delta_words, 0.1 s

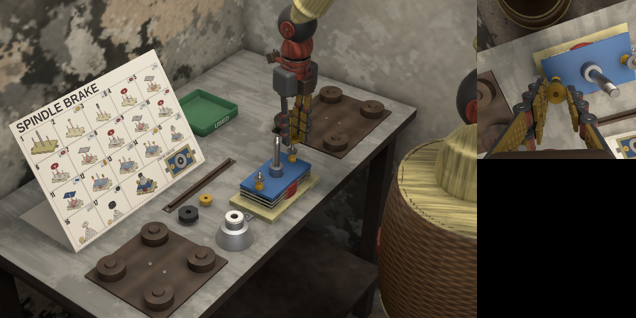R 118 943 1404, 0 100 0, -80 0 -61, 27. Base. Camera 1072, 0 58 81, 100 1 0

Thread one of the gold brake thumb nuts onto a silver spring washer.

R left 1 down 2 away 1 close 9 B500500500
